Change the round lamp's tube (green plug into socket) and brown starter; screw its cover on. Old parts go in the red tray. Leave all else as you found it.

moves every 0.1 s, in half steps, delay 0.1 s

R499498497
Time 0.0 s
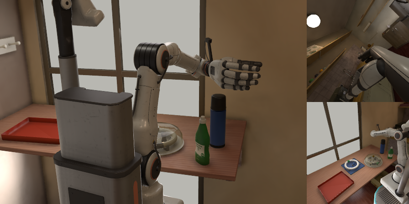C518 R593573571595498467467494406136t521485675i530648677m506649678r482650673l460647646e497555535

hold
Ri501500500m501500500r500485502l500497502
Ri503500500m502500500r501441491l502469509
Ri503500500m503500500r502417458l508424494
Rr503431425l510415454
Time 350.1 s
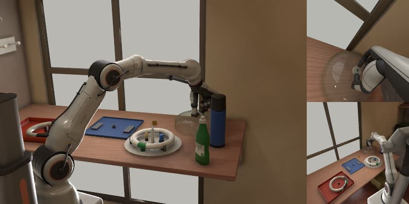C518 R552648648501600500562500578015t524540654i525591656m509562597r486557586l470557578e455573554

Rm500500496r499501496l500501497
Rm500500496r499501496l500501497
hold
R497502497m500501497r500502498l500501498
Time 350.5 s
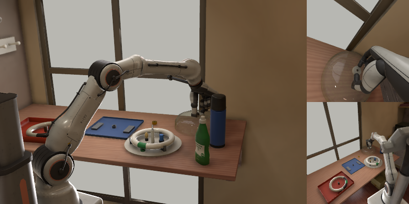C518 R552648648501600500562500578015t524540654i525591656m509562591r486558581l469558574e455573555

hold
hold
R498496499m500501499r499502499
R498488499
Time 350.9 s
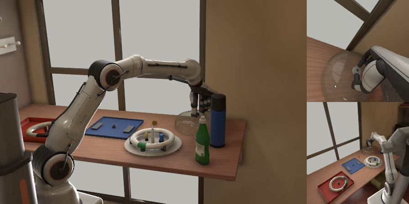C518 R552647647500600500562500578015t524540655i525591656m509563589r486560580l469559573e455573554

R498478499
R500466500
R501454498t501514494i502486494
R501444498
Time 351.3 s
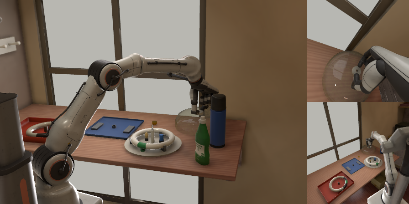C518 R552642648501600500562500578016t524540655i525590656m509564589r485561580l469559573e454573554

R498430499
R498418499
R498410499
R495412496
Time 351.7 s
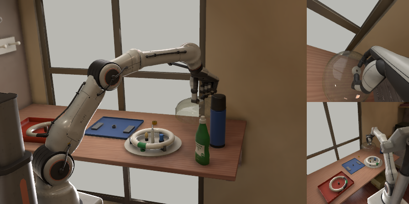C518 R552626647501600500562500578016t524540655i525590656m509564589r485561580l469559573e455573554

R477428482500498500500
R456448465500494500500
R440470451502492501500
R432488446501492503500
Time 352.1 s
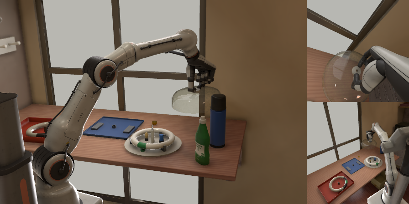C518 R544614641501600501559499580016t524540655i525590656m509564589r485561580l469559572e447565548

R430498443499494502500
R430498443499494502500
R430498443499492502500
R429498440497492501500
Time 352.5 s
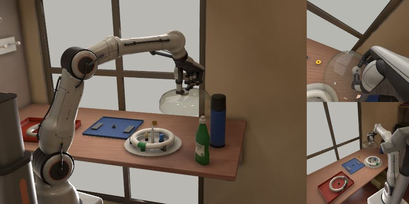C518 R529614629501600501555499583016t524540655i525590656m509564589r485561580l469559572e432556536

R430496443497492501500
R430496443498492504500
R432498444498494504500
R430498443498494504500
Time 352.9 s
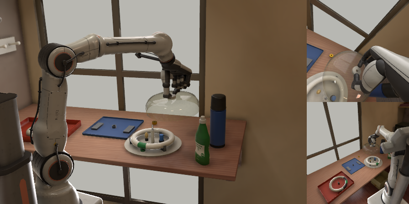C518 R515614617501600501551499586016t524540655i525590656m509564589r485561580l469559572e418552525

R430496443499492502500
R434500445499492502500
R440510451498492504500
R453522461497492503500
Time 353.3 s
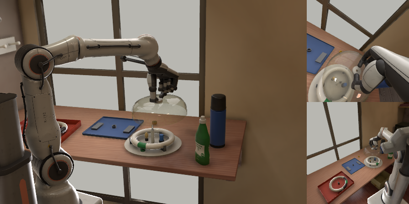C518 R500615606501600501546498589016t524540655i525590656m509564588r485561580l469559572e404551515

R472530478497494503500
R489530491
R499518497499498502500
R501504498
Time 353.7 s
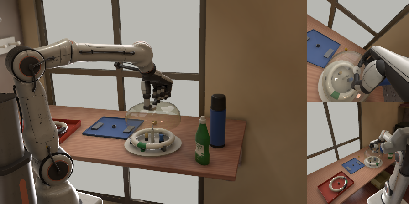C518 R497621603500600500543500590016t524540655i525590656m509564588r485561580l469559572e401552513

hold
hold
R500498500
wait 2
R502500501t501515493i502487495
hold
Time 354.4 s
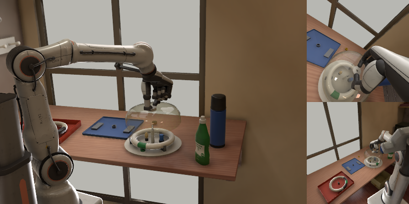C518 R497621603500600500543500590016t524540655i525590656m509564588r485561580l469559572e402552513

hold
hold
R501536498
R502572496
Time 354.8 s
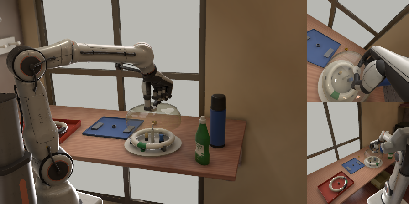C518 R497622603500600501543499590015t524540655i524590657m509564588r485561580l469559572e402552513

R502574496
R501550498
R498532499
R498522499
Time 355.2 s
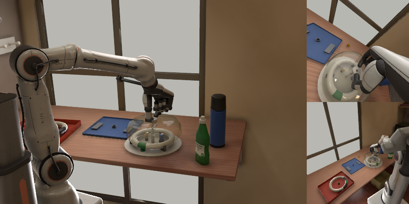C518 R497636603499600500543500590015t524540655i524590657m509564588r485561580l469559572e404551515

hold
hold
R499500497
hold
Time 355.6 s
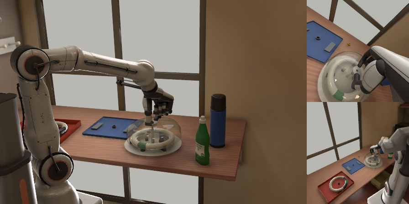C518 R497638603500600500543500590015t524540655i524590657m509564588r485561580l469559572e404551515

hold
R500504500
R500510500
R500498500
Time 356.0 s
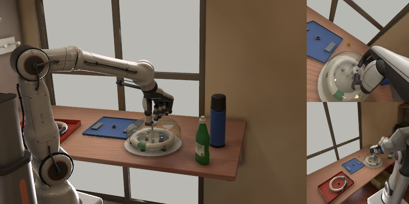C518 R497638603500600501543500590015t524540654i524590657m509564588r485561580l469559572e404551515

hold
hold
hold
hold
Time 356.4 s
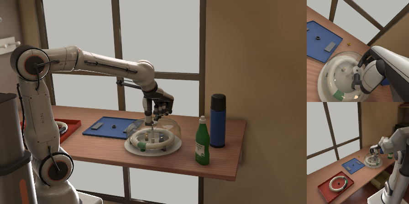C518 R497638603500600500543500590015t523540654i524590657m509564588r485561580l469559572e404551515

hold
R500498500
R501498503
R499498502
hold
R496498498
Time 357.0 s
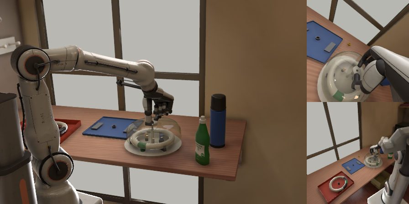C518 R497638603500600500543500590015t523540654i524590657m509564588r485561580l469559572e404551515

R497498497
hold
R500498496
R502498496
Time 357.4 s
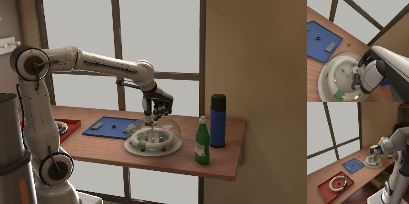C518 R497638602500600500543500590015t523540655i524590657m509564588r485561580l469559572e404551515

R503498497
R504498500
hold
R501498503
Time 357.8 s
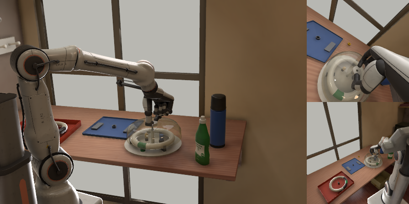C518 R498638602500600500543500590015t524540655i524590657m509564588r485561580l469559572e404551515

hold
R499498502
R499498502
hold
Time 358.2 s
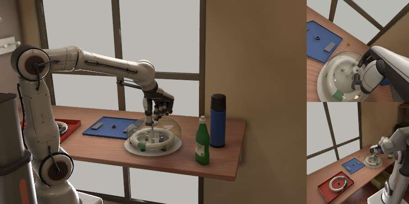C518 R498638603500600500543500590015t524540655i524590657m509564588r485561580l469559572e404551515

hold
R498498499
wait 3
R500502500
R500506500t500514495
R500498500
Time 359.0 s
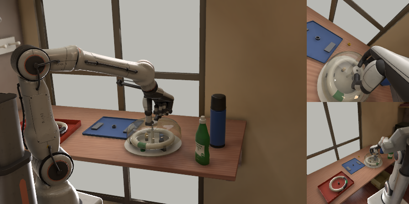C518 R498638603500600500543500590015t524540654i524590657m509564588r485561580l469559572e404551515

hold
hold
hold
hold
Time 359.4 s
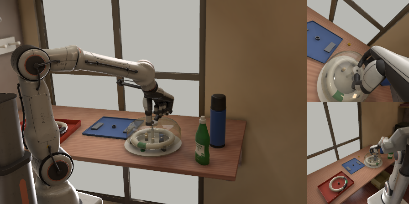C518 R498638603500600500543500590015t523540655i524590657m509564588r485561580l469559572e404551515

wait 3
R498500499
R496500500
hold
R496500498
R495500496
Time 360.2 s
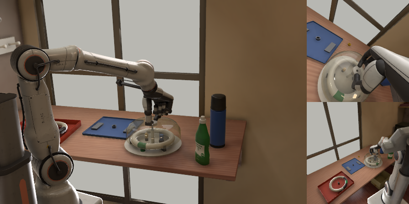C518 R497638603500600500543500590015t523540655i524590657m509564588r485561580l469559572e404551515

R496500494
hold
R502498496
R502496494
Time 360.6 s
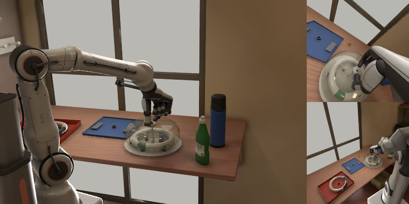C518 R496639602500600500543500590015t523540655i524590657m509564588r485561580l469559572e403552514

R504496495
hold
R504498500
R504498500
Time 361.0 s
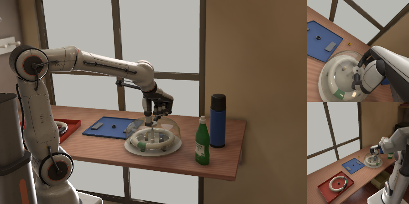C518 R497638602500600500543500590015t523540655i525590657m509564588r485561580l469559572e403551515

R506498500
R504500502
R501500503
R498500504
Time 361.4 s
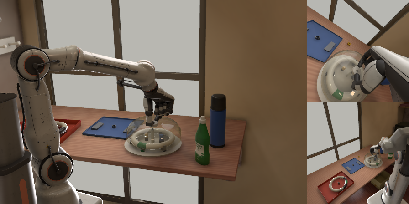C518 R498638602500600500543500590015t523540655i525590657m509564588r485561580l469559572e404551515

R498500504
R498500504
R497500503
R497500503
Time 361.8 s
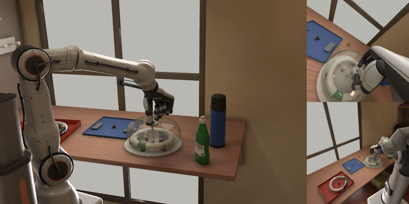C518 R498638603500600500543500590015t523540655i525590657m509564588r485561580l469559572e404551515

hold
hold
hold
R501504498t502515494
R501508498
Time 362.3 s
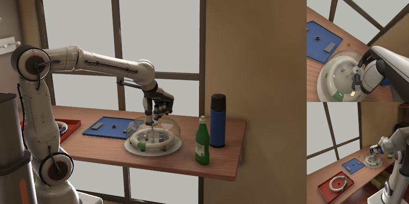C518 R498638603500600500543500590015t523540655i525590657m509564588r485561580l469559572e404551515

R500512500
R500498500
hold
hold
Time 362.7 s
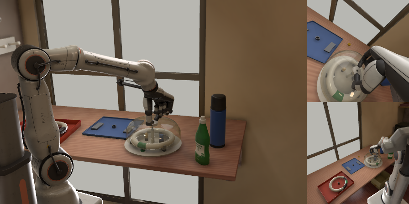C518 R498638603500600500543500590015t523540655i524590657m509564588r485561580l469559572e405551515

hold
hold
hold
R498496499
R498494499
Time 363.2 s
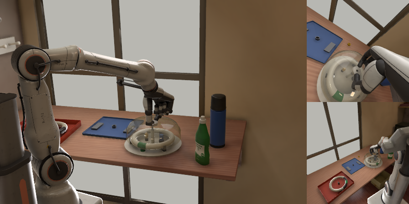C518 R498638603500600500543500590015t523540655i524590657m509564588r485561580l469559572e404551515

R497494497
R495494496
R493496495
R493496495
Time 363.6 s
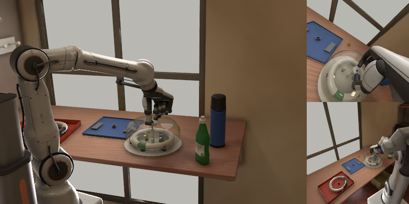C518 R497638603500600500543500590015t523540655i524590657m509564588r485561580l469559572e403551514

hold
hold
hold
R500500500
R498506499
